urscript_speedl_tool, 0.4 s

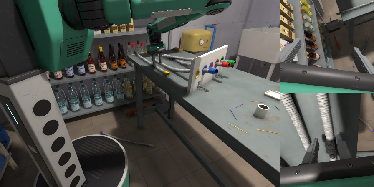R 101 300 924, 11 99 12, -90 15 -40, 37. L -460 -73 1251, 66 68 32, 3 40 -91, 110. Camera 1148, -2 50 87, 100 3 0

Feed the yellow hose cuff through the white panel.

speedl(in_tool([-0.016, 0.002, -0.025, -0.04, 0.66, -0.01]), a=5) # right
rq_move(162) # right
speedl(in_tool([-0.001, 0.000, 0.000, 0.00, 0.00, 0.00]), a=5) # left
rq_move(0) # left
